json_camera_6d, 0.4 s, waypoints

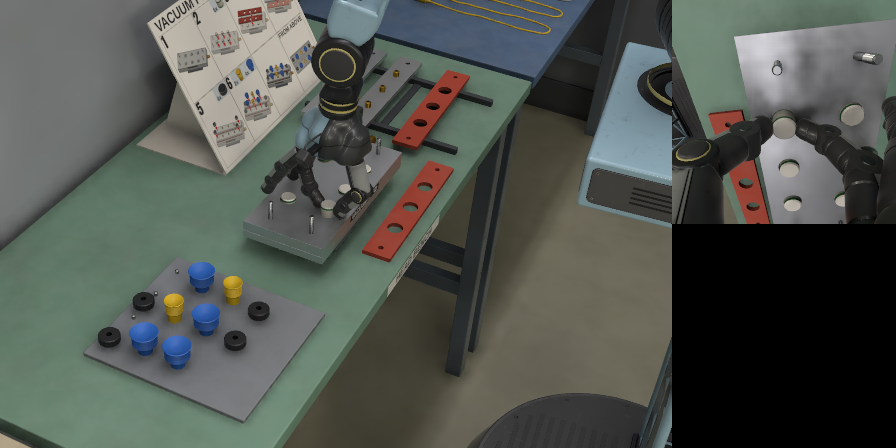R -11 -37 1762, -8 77 63, -82 -41 40, 19, tips 0 -22 175, 30 102 174, 0 21 177, -30 94 177. Base. Camera 1144, 5 -78 -62
{"arm": {"position": [-0.011, -0.037, 1.762], "rotation": [-0.571, 0.483, -0.664, -0.817, -0.410, 0.405], "gripper": 0.019, "thumb": [0.000, -0.022, 0.175], "index": [0.030, 0.102, 0.174], "middle": [0.000, 0.021, 0.177], "ring": [-0.030, 0.094, 0.177]}, "base": [0.000, 0.000, 0.000]}

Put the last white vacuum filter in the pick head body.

{"arm": {"position": [-0.011, -0.038, 1.761], "rotation": [-0.575, 0.480, -0.663, -0.815, -0.414, 0.406], "gripper": 0.021, "thumb": [0.000, -0.023, 0.175], "index": [0.030, 0.101, 0.174], "middle": [0.000, 0.022, 0.177], "ring": [-0.030, 0.094, 0.177]}, "base": [-0.001, 0.000, 0.000]}
